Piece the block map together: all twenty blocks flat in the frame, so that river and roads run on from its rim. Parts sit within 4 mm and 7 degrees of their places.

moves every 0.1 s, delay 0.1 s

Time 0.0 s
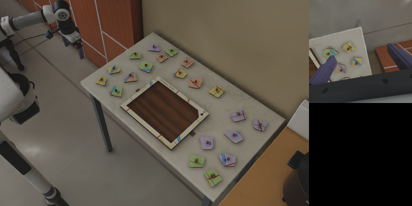C554 R402754511499600499430500571110e318707480

hold
B502498500
B507492500
B514485500
B521478500
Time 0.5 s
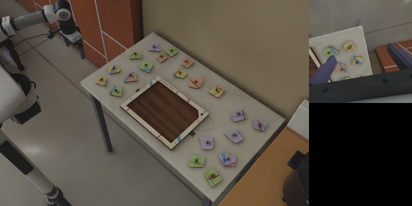C554 R407754511499600499430500571110e323708480

B526471500
B531466501
B534463501
B535462500
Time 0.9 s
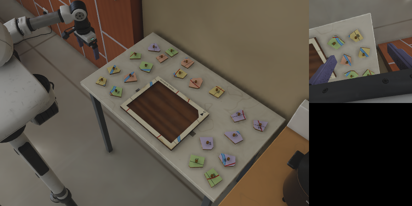C554 R428754510499600499430500571110e342708479

B535462500
B534463500
B531466500
B527471500
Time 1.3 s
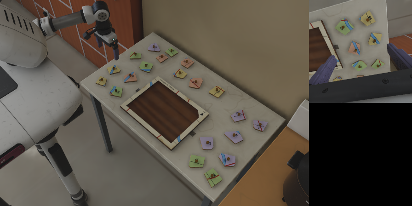C554 R449754509499600499430500571110e364707478

B522477501
B516483501
B509490500
hold
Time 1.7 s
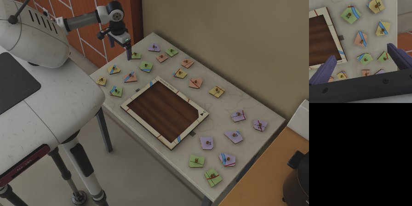C554 R458754508499600499430500571110e375707477

hold
hold
hold
hold
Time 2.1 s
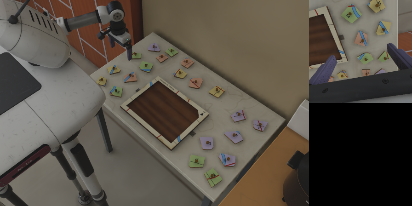C554 R457754508499600499430500571110e374707477

R506506510500491500460
R512513521500480500460
R519521531500470500460
R524526538500463500500
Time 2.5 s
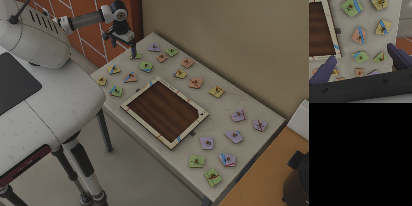C554 R464761519499600499410500543092e380708482

R526528542501459500460
R527528544501458500460
R527528544501457500460
R527528544501457500500
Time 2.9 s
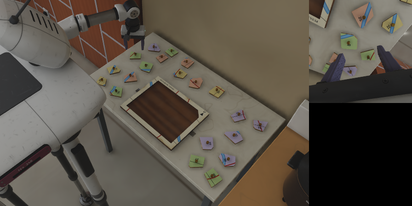C554 R476773537499600498402499481050e397712491

R527529544501458500500
R527529544501458500500
R526529544501457500500
R526528543502458500500
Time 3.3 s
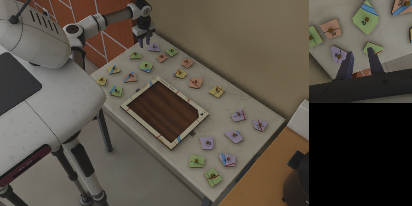C554 R486784554499600498427498431030e418719498

R524526538502462500500
R519524532501468500500
R513521522501477499500
R508517513501485500500
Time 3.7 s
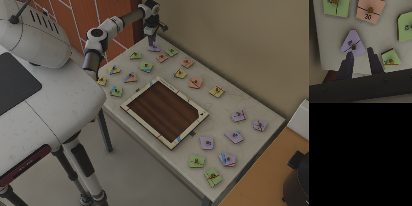C554 R494795567499600498467498406030e439726498

R503512506501492500500
R502509502
R500505501
hold
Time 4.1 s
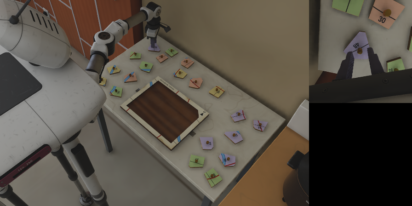C554 R495799569499600499474499403030e442729498

hold
hold
R499505501
R499511502501501500500
R500512501
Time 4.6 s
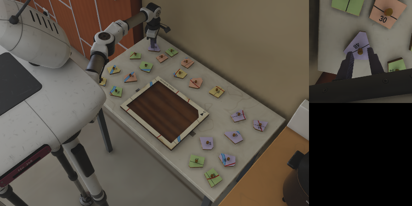C554 R495802570499600500473499404030e442730498

R500510500500500500470
hold
hold
R500500501
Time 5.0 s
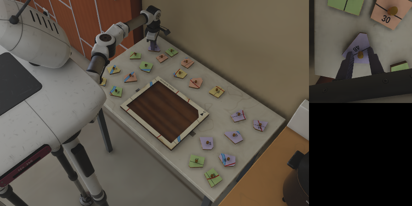C554 R495804570499600499473499404022e443731498

hold
hold
R500499500
R500492499
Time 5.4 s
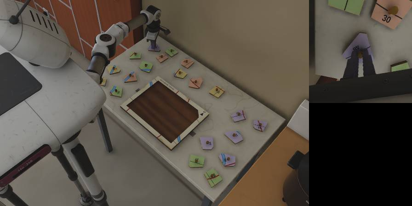C554 R495804570499600500473499404011e443731498

R501484498500501500500
R504477491500507500500
R508476480500514500500
R514483464500524500500
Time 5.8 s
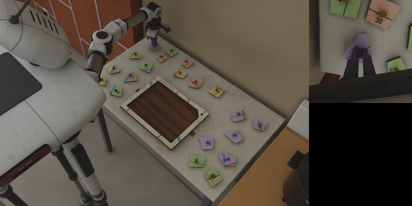C554 R497794563499600500459500409011e437726499

R520492451499532500500
R523498444499535500500
R524500442499536500500
R524500442499537500500
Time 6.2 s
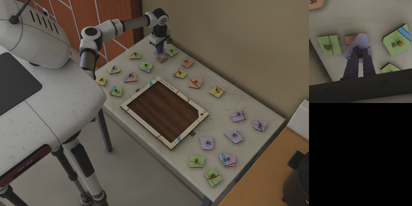C554 R506793542499600501422500437011e428723499

R524500442499537500500
R524501442499537500500
R524501442499537500500e509504501
R524501442499537501500
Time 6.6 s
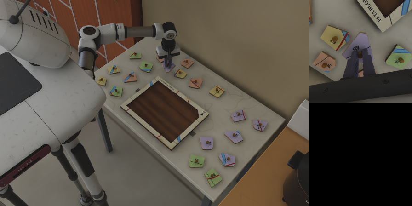C554 R517793514500600500400500495011e429722499

R524500441499537500500
R524500442499536500500
R524500442499536500500
R524500442500536500500
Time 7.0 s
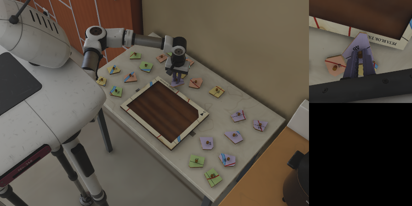C554 R527793488499600500413499549011e438722499

R524500443500536500500
R523500443499536500500
R522500445499535500500
R518501454499529500500
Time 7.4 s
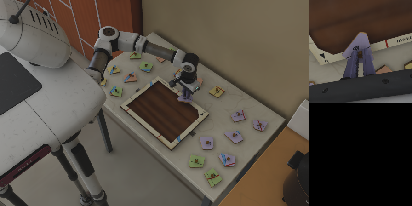C554 R536793467499600499445500584011e452722496

R514502464500523500500
R510505474500516499500
R507506483499511499500
R504507491
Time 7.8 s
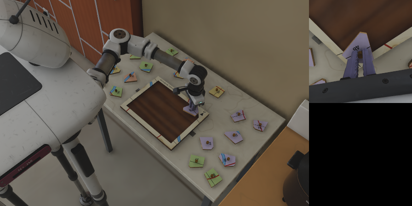C554 R541795454499600499470501595011e461723494

R502507497500501500500
hold
R500501500
hold
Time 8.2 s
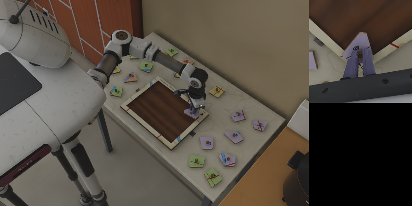C554 R541797454499600499470501595011e462724493

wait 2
R500501500
R499504501
R498505501500501500500e499507500
R498505501
R499505501
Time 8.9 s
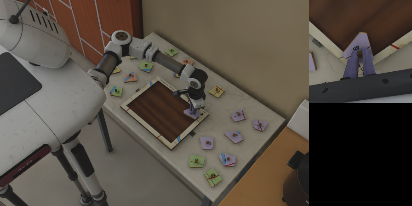C554 R540798454499600499471501596011e461726494

R499506501
R500506500
R501504500
R502503500
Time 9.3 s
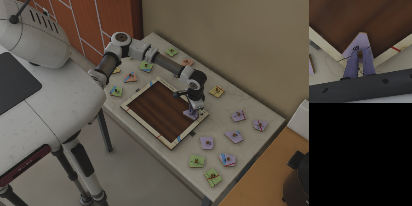C554 R540801454499600499471501596011e461727494

R501502500
R500502500501500500519
hold
R500500500500500500500
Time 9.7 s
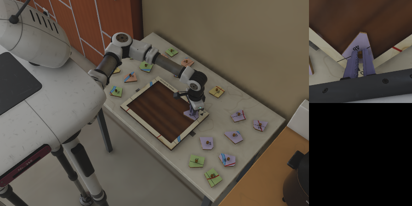C554 R541802454499600500471500596014e461727493

hold
hold
hold
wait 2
R501491499
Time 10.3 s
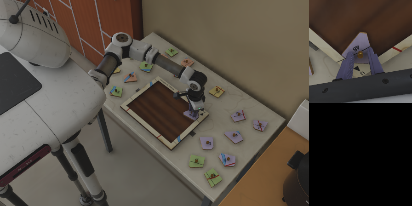C554 R541802454499600500471500596030e461727493

R504483499
R515480497501499499500
R529482494501497497500
R544489490502495495500
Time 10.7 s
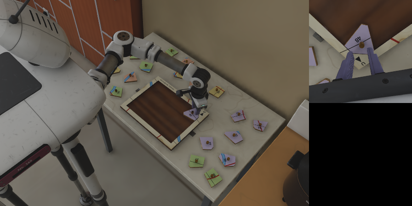C554 R547794453501600501469500595030e466724492

R556496488502494494500
R563499487503494493500
R564500487503493493500
R564500486503493493500
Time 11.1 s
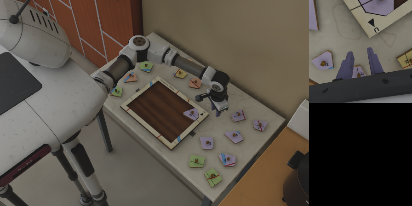C554 R577793447511599505459499591030e486724480

R564500486503494492500
R563500487504494492500
R563500488504494493500
R559501488504494493500
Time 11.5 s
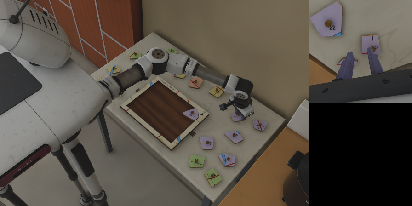C554 R601793441519598511452499587030e504725461

R552503490504495494500
R537507493503496495500
R523510496502497496500
R511511499
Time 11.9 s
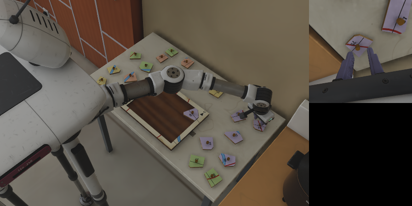C554 R618796437524596516446500584030e515729442

R504510500
hold
hold
hold
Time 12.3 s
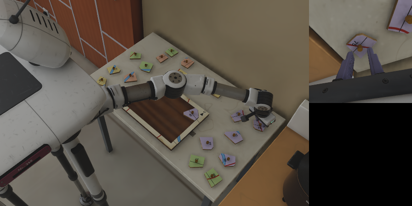C554 R619798437525595516446500584030e515730440

R502506501
R503512501
R501513500
R500509500500500500470
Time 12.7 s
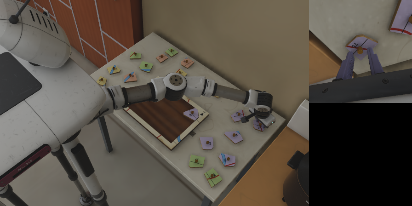C554 R619802438525595516446500584030e516732438

R500505500
hold
hold
hold
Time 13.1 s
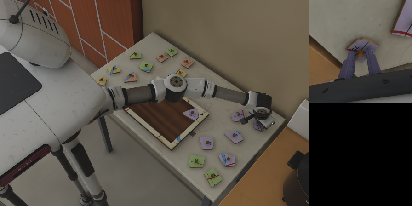C554 R619803438525595516446500584011e516733438

hold
R500499500
R500492500
R499484501
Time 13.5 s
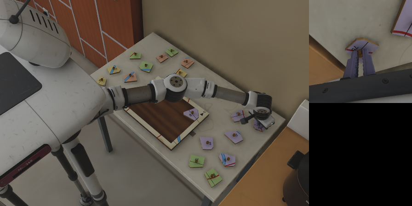C554 R619802438525595516446500584011e516732438

R492478503500502500500
R482477505500504500500
R467483511500506500500
R454491514500509500500e463493561
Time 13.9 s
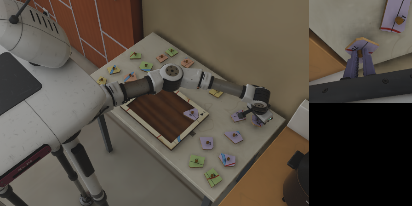C554 R611793440526595516450500587011e509726454

R446497516499510501500
R443499517499511501500
R442501517500511501500
R442501517500511501500
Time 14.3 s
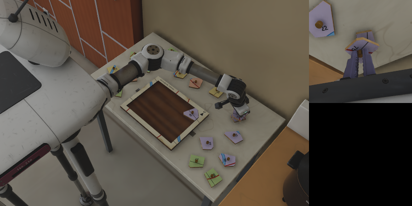C554 R584792448529595511467500594011e489724478

R442501517499511501500
R442501518499511501500
R442501518500511501500
R442500517500511501500
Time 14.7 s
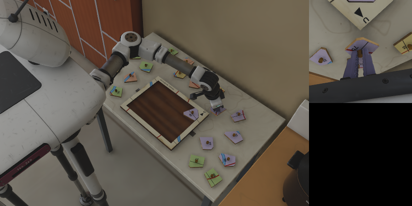C554 R562792455530595506480500598011e466722492

R443500516500510501500
R445501516500510501500e442499513
R454503514499509501500
R465505511499507501500
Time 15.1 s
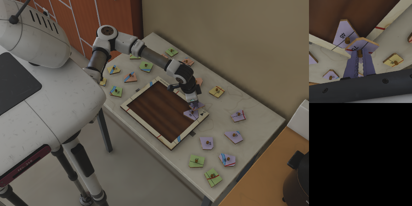C554 R539793462530595501495500600011e441721498

R477508507500505500500
R485511504
R493510502
R498508501
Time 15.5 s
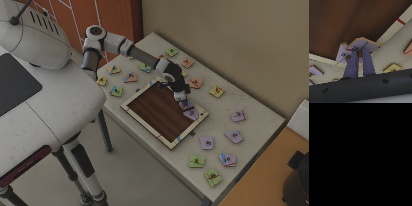C554 R532797464530595500499500600011e433722499

R500505500
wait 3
R500500500
hold
hold
R500501500500501501500
R500502500
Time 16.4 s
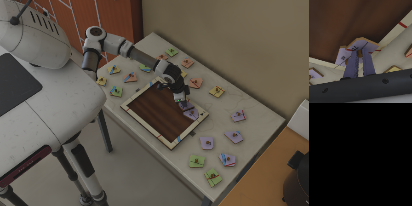C554 R532798464530595500499500600011e434723499

R501503500
R501505500
R500505500
R501505500
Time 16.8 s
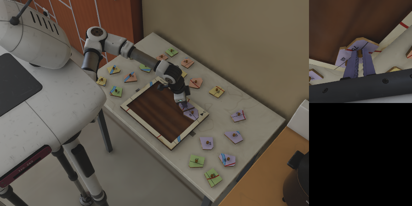C554 R533800464529596500500500600011e435724499

R502504500
hold
R500501500500500500519
R500501500
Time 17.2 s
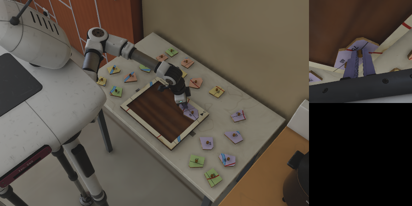C554 R533801464529596500500500600011e435725499

hold
hold
hold
hold
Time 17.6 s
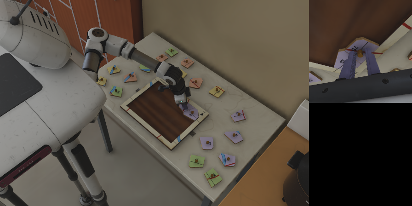C554 R533801464529596500500500600030e435725499

hold
hold
R501491500
R504483499
R515481497500497502500
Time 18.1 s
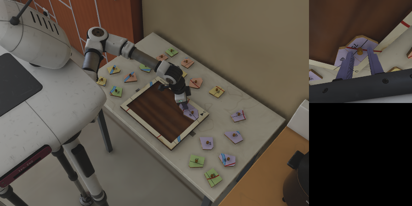C554 R534797464529596500500500600030e436722499

R530483495500494504500
R545490493500491507500
R556497491499489508500
R561500489499489508500
